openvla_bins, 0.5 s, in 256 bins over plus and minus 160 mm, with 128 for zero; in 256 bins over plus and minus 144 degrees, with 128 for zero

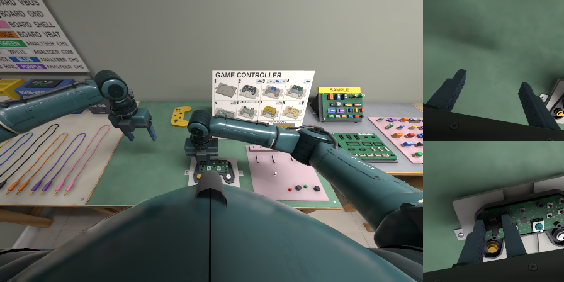R -33 80 562, 0 62 78, 100 1 0, 24. L -259 -14 530, 0 62 78, 100 0 0, 75. Base. Head 0 52. Camera 535, 0 -62 -78

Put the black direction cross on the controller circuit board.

128 130 129 128 128 128 48 128 128 128 128 128 128 174 128 128 128 128 128
